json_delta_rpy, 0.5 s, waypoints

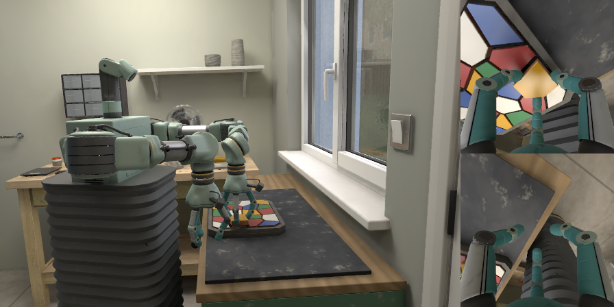R 429 -267 95, 0 0 -100, -98 -21 0, 50, tips 0 -33 146, 29 16 146, -29 16 146. L 475 -38 68, 0 0 -100, 8 -100 0, 52, tips 0 34 146, 31 -18 146, -29 -17 147. Base. Camera 677 -1081 456, -20 97 -16, 98 20 -4

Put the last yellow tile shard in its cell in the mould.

{"right": {"position": {"x": -0.4, "y": 2.0, "z": 0.0}, "rotation": {"roll": -0.2, "pitch": 0.1, "yaw": -0.5}, "thumb": {"thumb_x": 0.0, "thumb_y": -0.1, "thumb_z": 0.0}, "index": {"index_x": -0.3, "index_y": -0.1, "index_z": 0.0}, "middle": {"middle_x": 0.3, "middle_y": -0.3, "middle_z": -0.1}}, "left": {"position": {"x": -0.4, "y": 2.0, "z": 0.0}, "grip": 0.27, "thumb": {"thumb_x": 0.0, "thumb_y": -11.2, "thumb_z": -3.4}, "index": {"index_x": -13.5, "index_y": 8.2, "index_z": -4.6}, "middle": {"middle_x": 14.0, "middle_y": 8.3, "middle_z": -4.6}}, "base": {"forward": -0.1, "left": -0.1, "turn_left": 0.0}}
